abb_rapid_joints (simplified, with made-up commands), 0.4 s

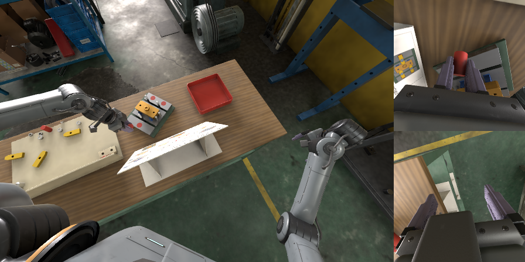R joints 25 12 -1 87 28 -115 17, 542 -360 126, 0 0 -100, -74 -67 0, 94. L joints 89 87 -119 110 -51 -3 63, 358 448 77, 13 -17 -98, 72 69 -3, 25. Torso joints 569. Base. Camera 212 20 776, 34 13 -93, 37 -93 0
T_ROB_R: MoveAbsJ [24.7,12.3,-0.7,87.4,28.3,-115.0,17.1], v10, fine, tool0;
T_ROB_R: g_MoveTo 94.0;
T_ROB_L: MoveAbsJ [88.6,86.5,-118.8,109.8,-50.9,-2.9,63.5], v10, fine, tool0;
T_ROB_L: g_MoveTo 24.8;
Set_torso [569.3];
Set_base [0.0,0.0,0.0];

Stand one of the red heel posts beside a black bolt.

T_ROB_R: MoveAbsJ [24.7,12.3,-0.7,87.4,28.3,-115.0,17.2], v10, fine, tool0;
T_ROB_L: MoveAbsJ [85.6,94.2,-120.2,108.3,-31.2,10.1,53.9], v80, fine, tool0;
T_ROB_L: g_MoveTo 0.0;
